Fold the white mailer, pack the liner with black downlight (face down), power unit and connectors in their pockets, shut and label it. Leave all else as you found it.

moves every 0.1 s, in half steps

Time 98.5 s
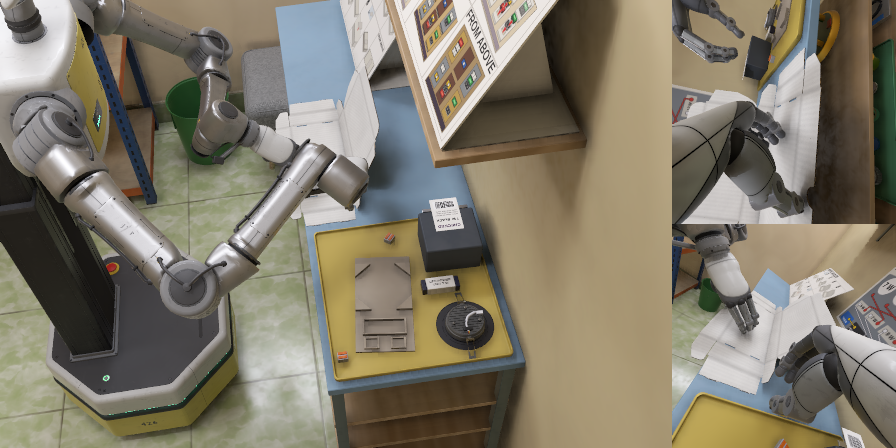C551 R485813526507599510508490599027t515529634i525572635m506572635r489573631e414784446 L455839577538582542419508558082t511497634i522397635m506400635r489399632e396811655

R392506552489496487500t500498500i500501500m500502500r500501500 L498470504500498500500t500497500i502505501m500501500r500501500
R427510583493494491500t499496500i500504500m500504500r500504500 L487454509489494493500t500495500i501504501m500502500
R462512606495496494500t500499500i500501500m500501500r500501500 L469454513479492488500t500500499e480508522
R483512616498496498500t499496500i500505500m500504500r500504500 L455470518468488483500t500498500i500502500r500502500e455524534
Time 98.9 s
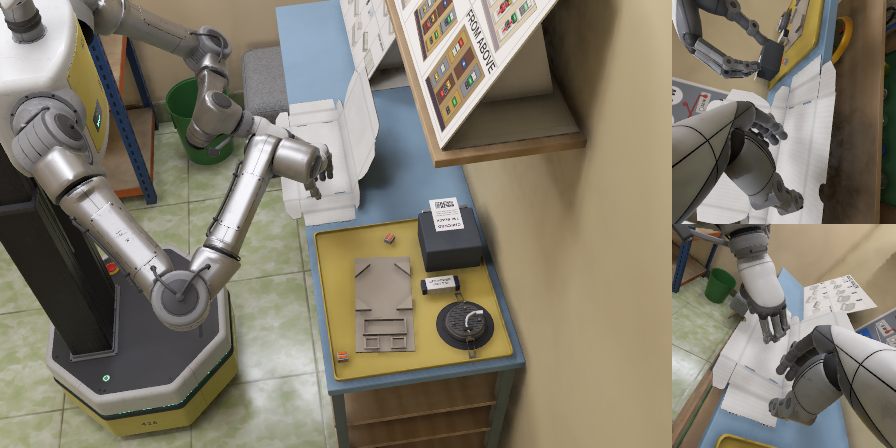C551 R470815540515599504505495600034t514526634i525576635m506576635r489576631e412789448 L453832578540584537417515554075t511494634i525402636m506402635r489400632e395811657

R489512620500496498500t500499500i500501500m500501500r500501500 L446486521462486479500t500501500i500500499m500502500r500501500e433538538
R493512617502496498500t499496500i500504500m500504500r500504500 L442494521462486477500t500499500i500498499m500501500r500503500e419544540
R493512617500496498500t500499500i500501500m500501500r500501500 L440496520462486475500t500493500i500501500m500502500r500505500e413542538
R493516617500496498500t499496500i500504500m500504500r500504500 L442500520460486476500t500499500i500503500r500501500e409538539
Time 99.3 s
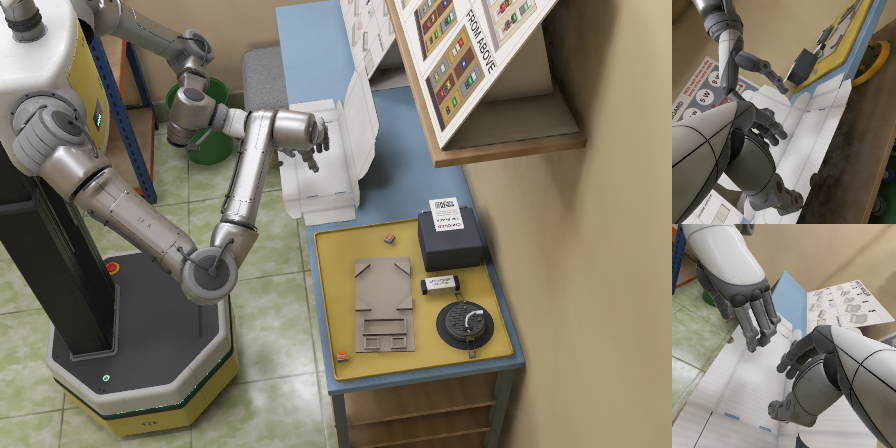C551 R468818565515599504502496600040t514523634i525579635m506579635r489580632e421795465 L442829581551584519417541538074t512493634i525402635m506403635r489403632e379819664

R495522617500496498500t500499500i500501500m500501500r500501500 L442504520460486476500t500497500i500504500m500502500r500502500
R502538606500498504500t499496500i500504500m500504500r500504500 L442514522460486476500t500488500i500509500m500505500r500503500
R509552592501498508500t499494500i500506500m500506500r500506500 L442526520462488477500t500498500i500503500m500503500r500503500
R512558563499498510500t498490500i500509500m500509500r500509500 L451548515468490481500t499500500i500502500m500501500r500503500e414514528
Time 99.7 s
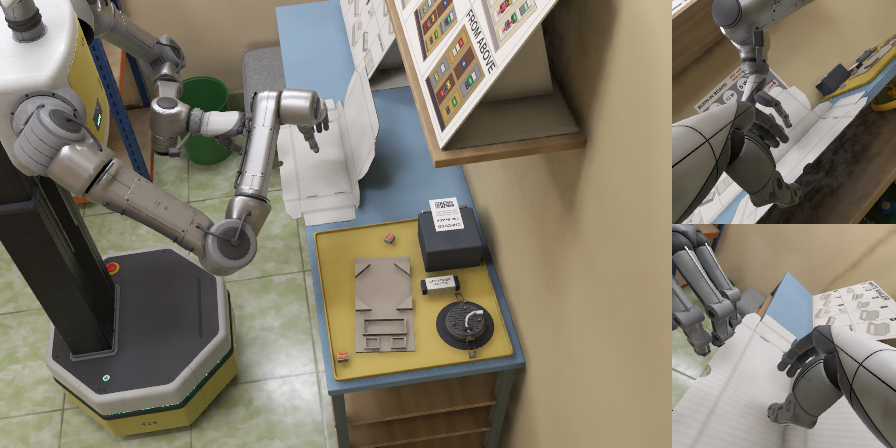C551 R467826587512599503500497600049t513519634i525584635m506584635r489584632e427799485 L431832584564577501424563515059t513484634i525410635m506407635r489406632e358826670

R512552539499500510500t498489499i500510500m500510500r500511500 L463566510474492484500t499505500i500499500m500501500e436508520
R508532517t498489499i500511500m500511500r500511500 L478574504485496491500e459506510
R502512504502500502500t499491500i500509500m500509500r500509500 L490572501e478504504
Rt499495500i500505500 L496560498m500501500e492502499
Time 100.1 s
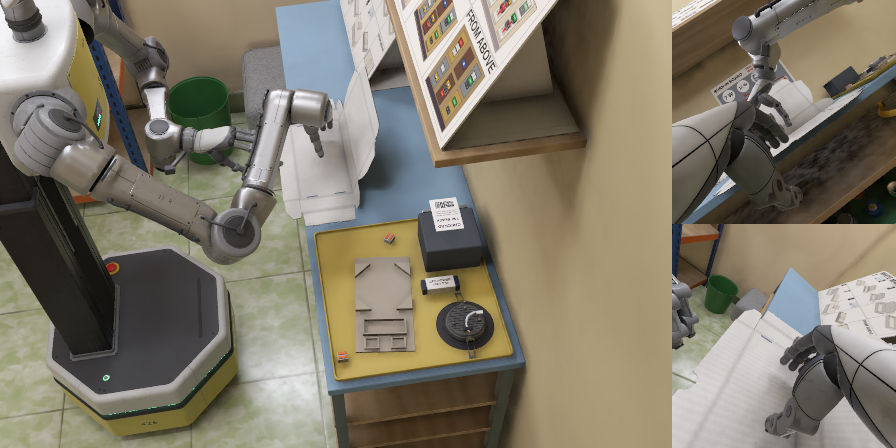C551 R469833593507600502500498600075t511505634i525597635m507597635r489597632e427801491 L426846585570572495428570505064t512489634i525409635m506408635r489408632e348828673

L498546498
L498524500
L498508500
hold
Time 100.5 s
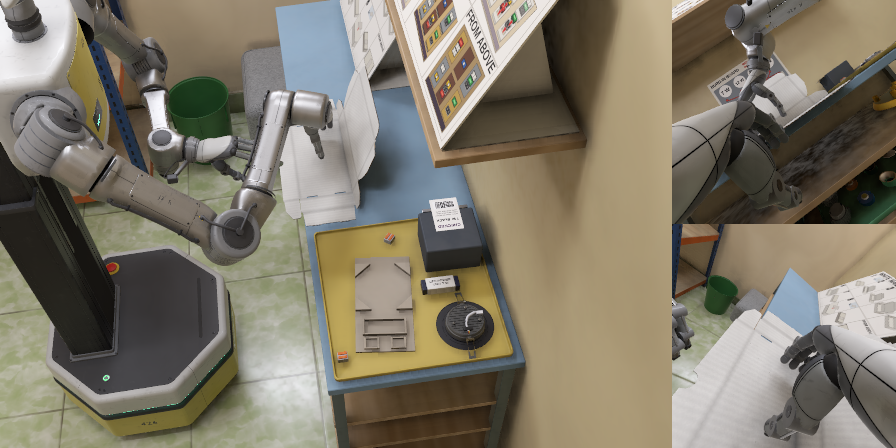C551 R469833592507600503500497600079t511504634i525598635m507599635r489599632e427801491 L426852585569572495428570505064t512489634i525409635m506409635r489408632e347828672

hold
hold
hold
R498498498 L500498498
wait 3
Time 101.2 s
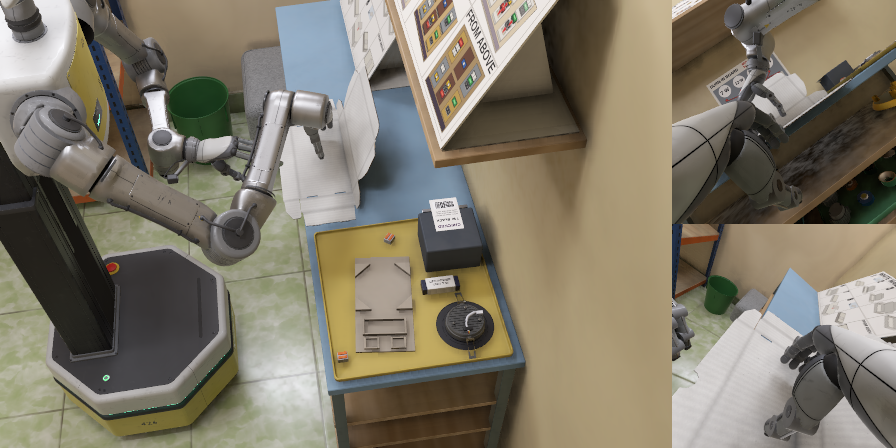C551 R469833592507600503500497600079t511504634i525598635m507599635r489599632e427801491 L426852585569572495428569505064t512489634i525409635m506409635r489408632e347828672

R500514498
R500528498500502500500 L502500500
R500534498 L516502501
R502530498 L534502503
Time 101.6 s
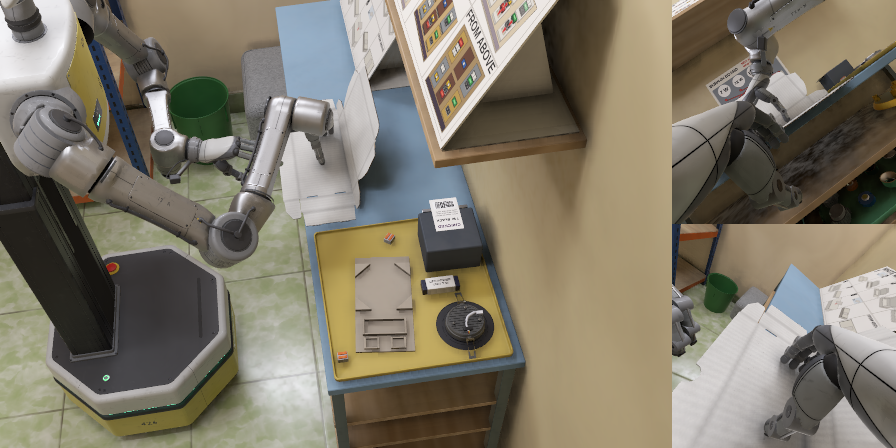C551 R469839592507600503501497600080t511503634i525598635m507599635r489599632e426803491 L428852585569572495428569505064t512489634i525409635m506409635r489408632e348828672

R500520498 L543502504500502500500
L543500504e532490503
L530488503500500502500e527490506
L518472502501500506500
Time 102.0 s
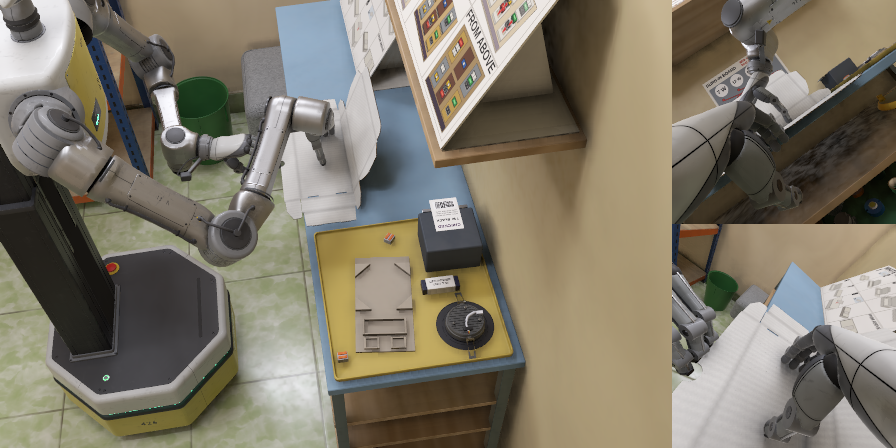C551 R470839592508600502501498600081t511502633i524599635m507599635r489599632e426803492 L434851586569572495428569505061t512489634i525409635m507415634r489413631e353826672

L512464503501500512500m500492501
L508458501502500518500m500491501r499494500
Rt500502501 L512456501502500520500m500490502r499492500
Ri502499501 L516456501504500520500m500489502r499492500e536490499
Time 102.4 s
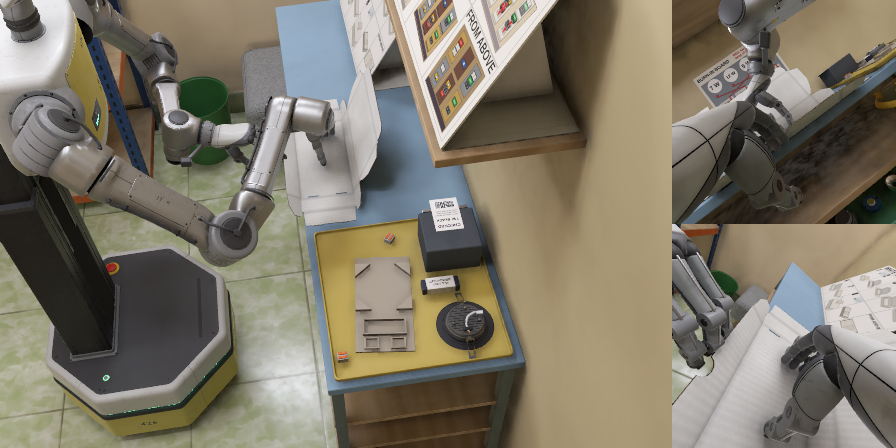C551 R470839592508600502501498600081t511502634i524599635m506599635r489599632e426803492 L436843586560580495420560506062t512489634i525409635m506412635r489410631e355826673

Rt500503501 L522460502504500520500m500490501r499492500e544486498
L526464502502500520500m500491500e546484496
Rt500503500i501498500m500499500 L532472503502500520500r500496500e546484496
Rt500509500i500495500m500497500 L536480503504502518500e548484496
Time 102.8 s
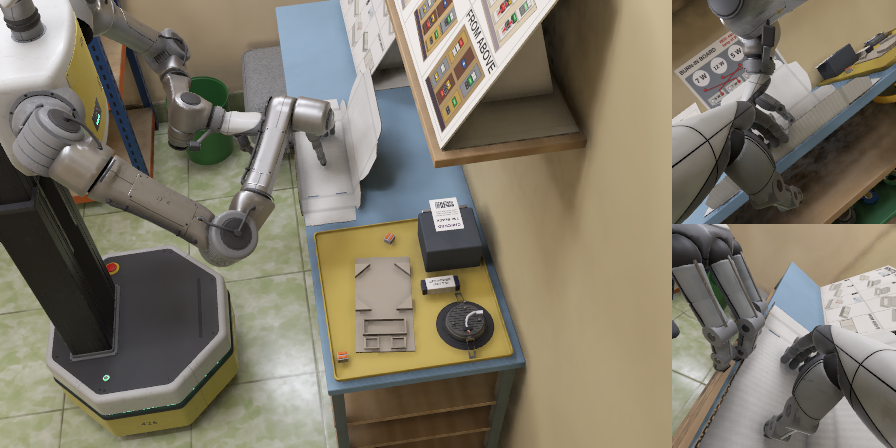C551 R470839592508600502501498600080t511502634i524599636m506598635r489599632e426803491 L441838587548588496413548506066t512489634i525409635m507406635r488407631e364823672

Rt500515500i500491500m500496500 L534490503504502518500m499497500e544484496
Rt501517500 L532494503502500518500r500498500e540484494
Rt501513501i500493501 L530500501501500516500m500498501r500499500e534484495
Rt500509501i500496501m500501500 L526504502501500514500e528486495
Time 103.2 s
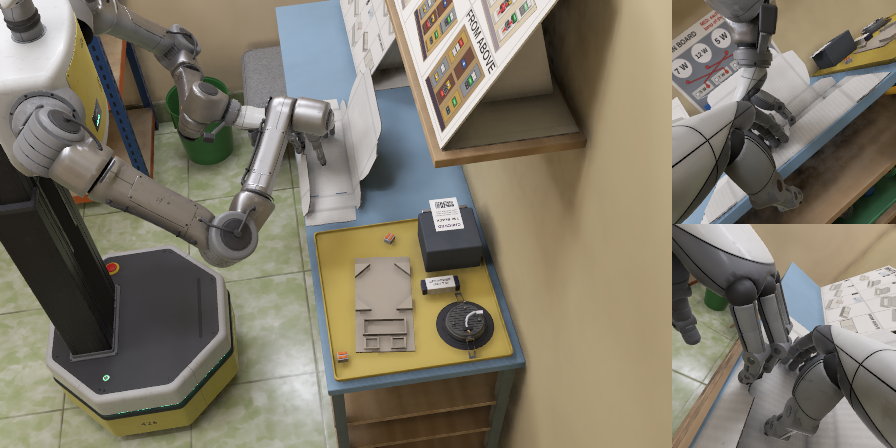C551 R470839592508600502501498600076t511504634i524597636m506595635r489599632e426803491 L447837588539592497408539507065t512489634i525409635m506407635r488406631e372819672

Rt500506500i500498500m500502500 L518508502m500498501r501500500e518490496
Rt500505500i500499500 L514508503501500506500m500498501r500502500
Rt500504500i501500500m500502500 L508508503r500503500
Rt500503500
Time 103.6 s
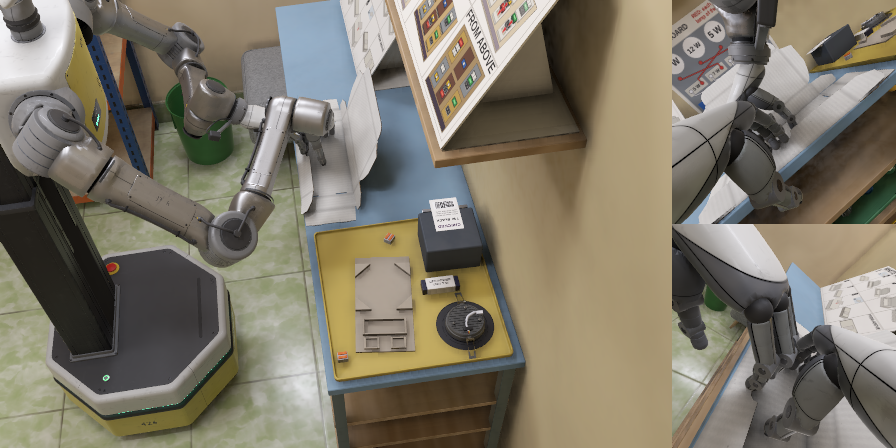C551 R470839592508600502500498600077t511504634i524597636m506597635r489599632e426803491 L449838588535594497407535508063t512489634i525409635m506411635r489407631e375818671

Rt500502500i501501500 L502510502m500494501r500502500
hold
Lm500493501
Rt500502501 L502508502m500493502
Rm500501500 L498506502500500502500
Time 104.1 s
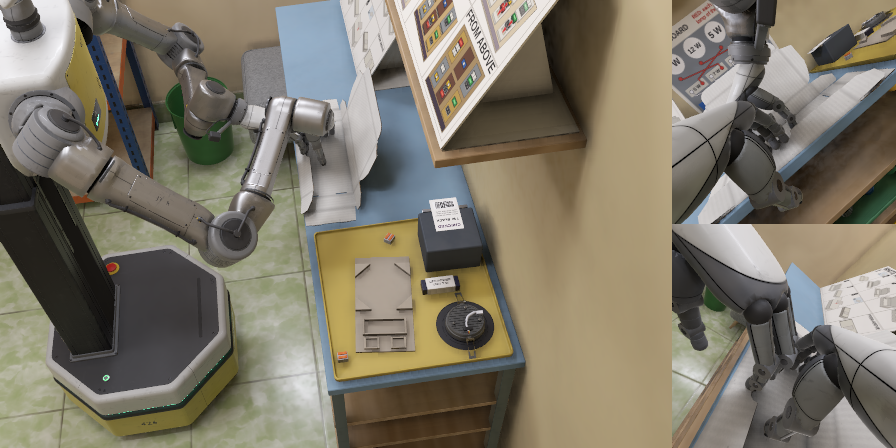C551 R470839592508600502501498600078t511503634i524596636m506598635r489599632e426803491 L449838588535594497407535508063t512489634i525409635m507411634r489409631e374818671

L484498501499500494500m500492502
Rt500501500 L464492499499500486500m500492502
L442494499498500478500r500499500
L430494501496498478500t500501500i500499500e439524510
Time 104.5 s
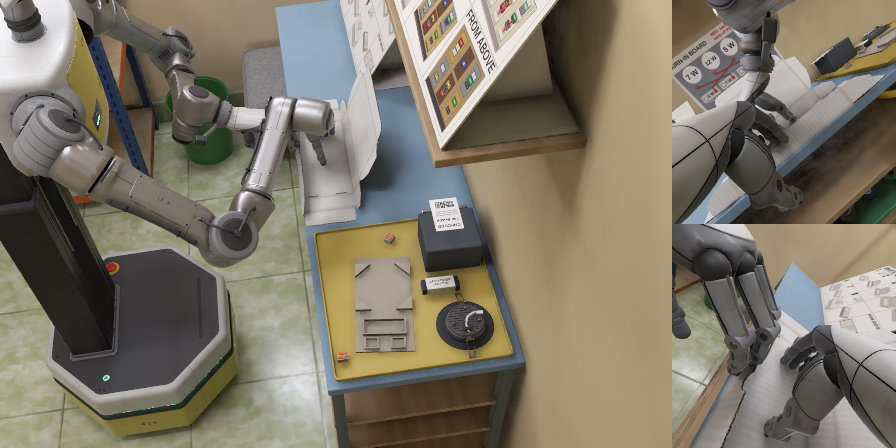C551 R470839592508600502501498600078t511503634i524596636m506598635r489599632e426803491 L443837588544590497411544507067t512489634i525409635m507404636r489409631e368821672

L448478505496488502500e478520484
R496514498 L472456507497476532500t500502500i500498500m500502499r500498500e529518447
R496508498i501502500 L489440507499470550500i500498500m500504499e560514416
R496502498 L491436513497470557500t499503500i500496500m500501499r500496500e568508407
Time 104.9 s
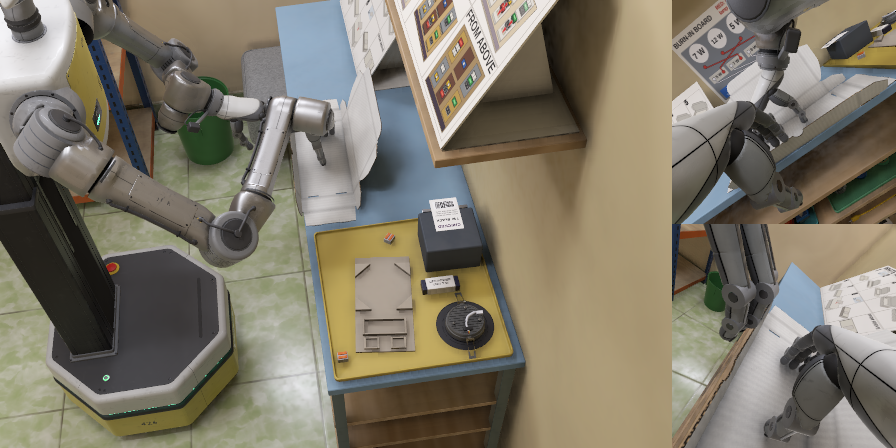C551 R470839592507600502501498600078t511503634i524597636m506598635r489599632e426803491 L435828590526597499404525490069t512491634i525407635m507405636r489406631e370825664

R496494498 L502444538489476549500t499505500i500495500m500497500r500495500
R494488497 L516458565481482536500t500502500i500498500m500499500r500498500
R483488488i500501500 L530476586476490518500t499504500i500497500m500497500r500497500
R472494477t500499500 L537490593470496505500
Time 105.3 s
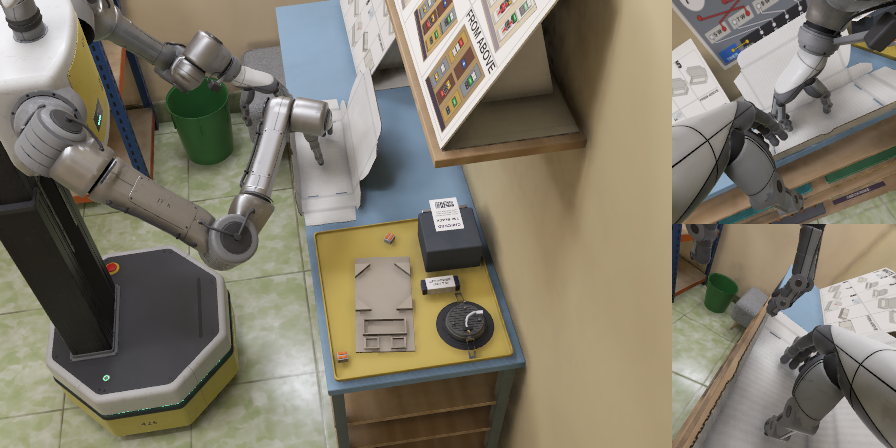C551 R468837590507600503501497600078t511504634i525598636m506599635r489599632e425803489 L439821603504599485402501478077t511496634i525403635m507402636r489402631e372825661

R457498468 L541498595470498497500t499506500i500494500m500494500r500494500
R447500469 L543502594469498495500t500502500i500498500m500498500r500497500
R446502477 L549510592471498495500t499504500i500496500m500496500r500495500e437488562
R451502489 L554518587473498494500i500497500
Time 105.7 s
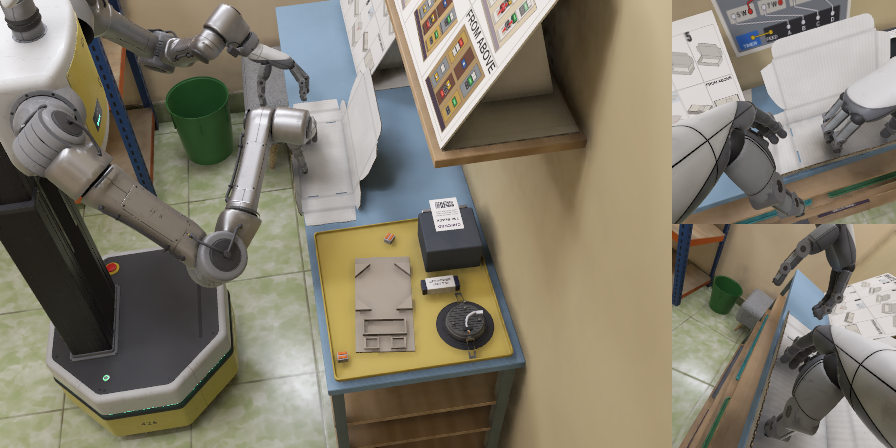C551 R457837584507600503501497600079t511503634i525598636m506599635r489599632e420806481 L448822622506593464402498478087t510501634i525398635m507398636r489397631e359823674

R457502496 L554528567484498496500t499506500i500494500m500494500r500494500
R462502498 L546532542494498497500t499507499i500495501m500492500r500492500
R465500495 L528522516t499507499i500495501m500492500r500493500
R467498493e486514497 L510508503i500495499r500495500
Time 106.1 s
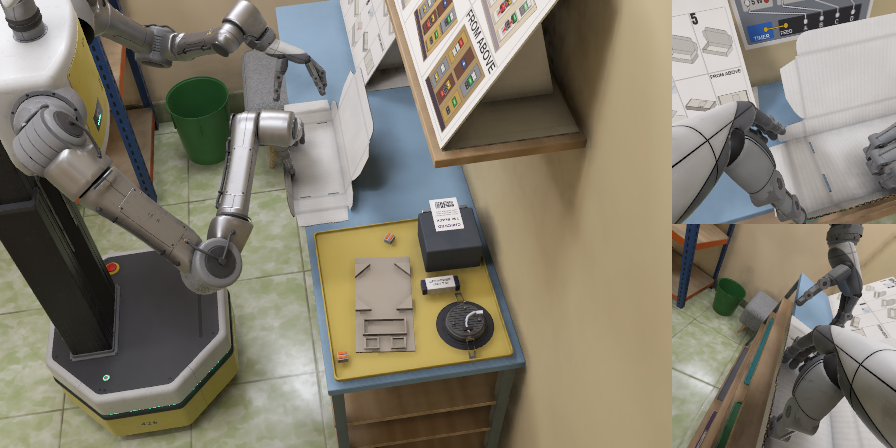C551 R451838584507600503501497600079t511503634i525598636m506599635r489599632e417809479 L456827629508591459402498478101t509508634i525391636m507390636r489389631e355822678

R471498495 Li500497499r500498500
R482498498
R508496497 L498500498
R536494495500500498500
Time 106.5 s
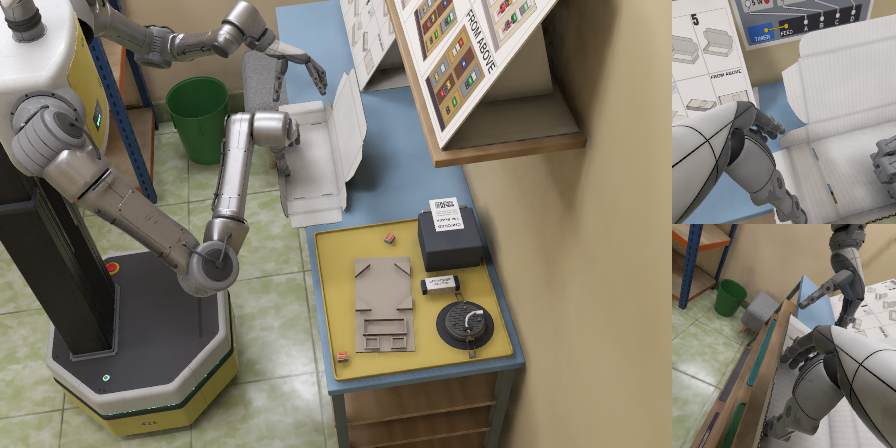C551 R448837583507600503501497600079t511503634i525598636m506599635r489599632e416810478 L456827629508591459403499477104t509510633i525390635m507388636r489387631e355822678

R555494491500500496500
R564498492501500494500
R552512495
R534524499
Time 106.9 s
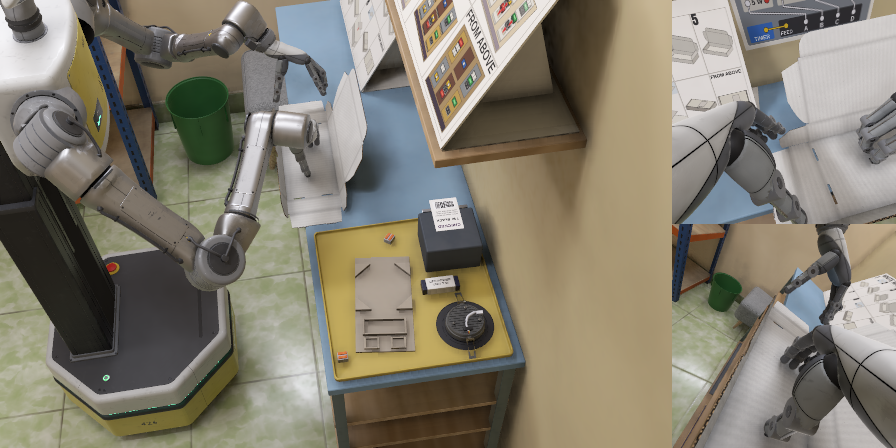C551 R461839582510599503501497600080t511503634i525598636m506599635r489599632e419807479 L456828629508591459403499477104t509510633i525390635m507388636r489387631e355822678

R516518501
R506514497
Rt500502501
Rt500503501
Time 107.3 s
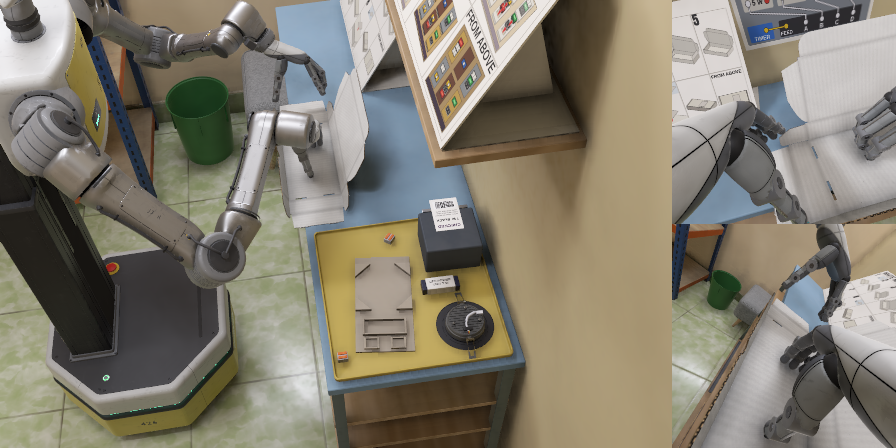C551 R462839582510599502501498600081t511502634i525599635m506599635r489599632e420806480 L456828629509591459403499477104t509510633i525390635m507388636r489387631e355822678

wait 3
Rt501503500i499500500 L502500498
hold
Rt501504500
hold
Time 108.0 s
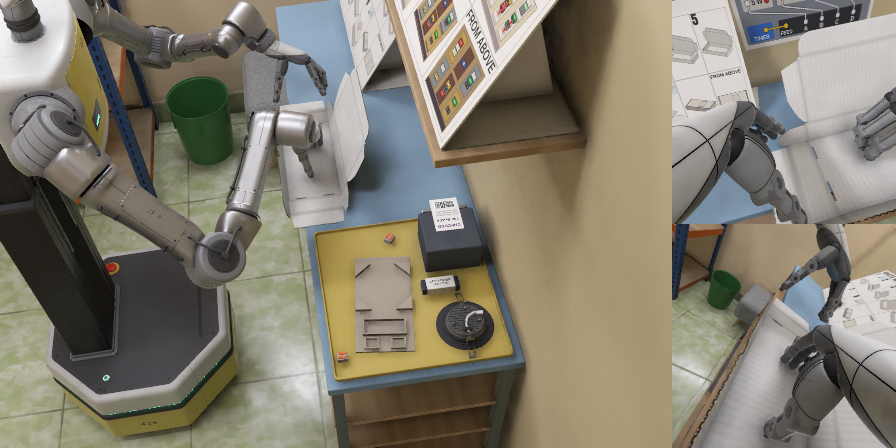C551 R462839582510599502502498600081t511502633i525599635m506599635r489599632e420806481 L456828629509591459403499477104t509510633i525390635m507388636r489387631e356822678

hold
Ri499499500 Lt500501500i500496499m500499500
Rt501505501 Lt499508497i500488495m500494497r500498499
Lt498518491i500480488m500486491r500491495
Lt497524486i500476482m500478484r500483489
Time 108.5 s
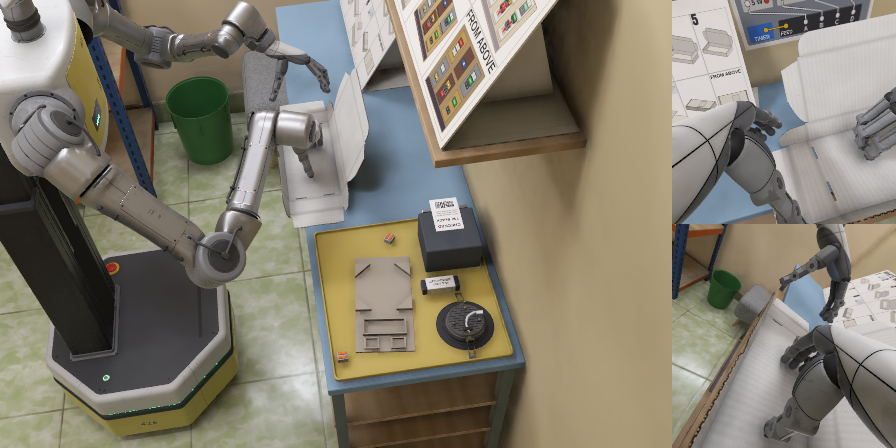C551 R462839582510599502502498600080t511502634i525599635m506599635r489599632e420806481 L456828629509591459403499477104t507523627i525374628m507378630r489381628e356822678

Lt498520486i500481483m500479483r500475481
Li500490490r500483485
Rt501506501 Lt500505495i500494494m500491492
Ri500498500 Li500497497r500495495
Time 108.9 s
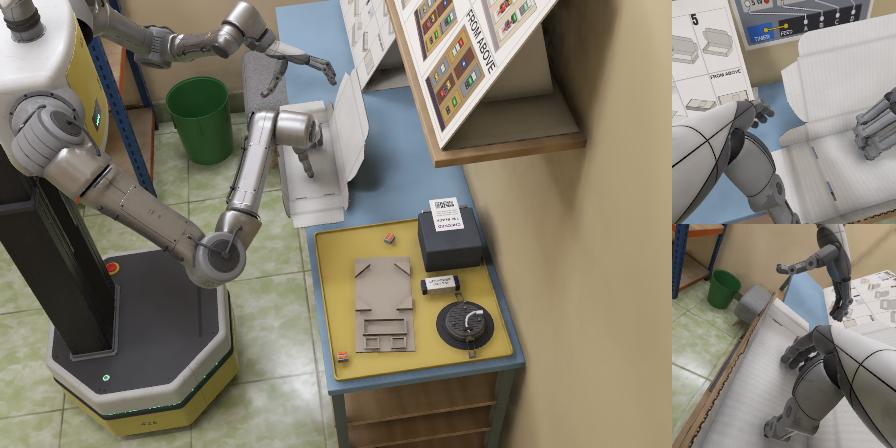C551 R462839582510599502502498600080t511502634i525599635m506599635r489599632e420806481 L456828629509591459403499477104t506538616i525358613m507359614r488361611e356822678

hold
L500504496i500501500m500501500r500498499
L501516490m500501501
Rt501506500 L502528484t500499500m500501500r500502502
